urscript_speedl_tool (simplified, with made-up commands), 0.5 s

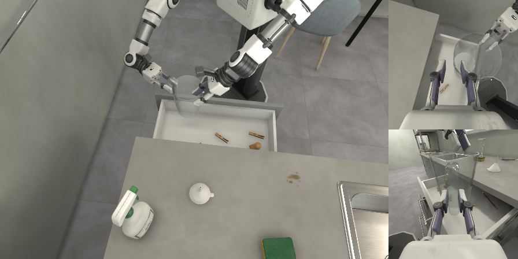R -92 794 642, 79 7 -61, -61 2 -79, 20. L 13 711 525, -63 78 0, -8 -7 99, 32. Camera 1159, 0 88 48, 100 0 0

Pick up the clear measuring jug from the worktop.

right: speedl(in_tool([-0.003, -0.103, -0.132, -0.31, 0.16, 0.02]), a=5)
right: rq_move(254)
left: speedl(in_tool([-0.067, 0.020, -0.040, 0.06, -0.42, 0.09]), a=5)
left: rq_move(170)
